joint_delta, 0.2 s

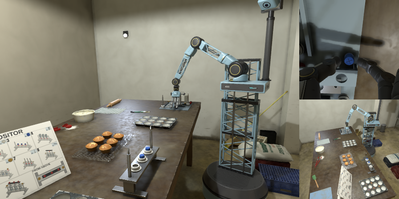R joints 101 54 11 103 -21 25 -92, 33 -647 45, 0 1 -100, 96 29 1, 37, tips 0 -32 176, 30 123 159, 0 29 178, -30 125 157. Torso joints 721. Base. Camera 1936 426 566, -78 -60 -20, -60 80 -3

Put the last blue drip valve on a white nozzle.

R498507497498498493502501t500500500i500504496m500501500r500500500 B500500500
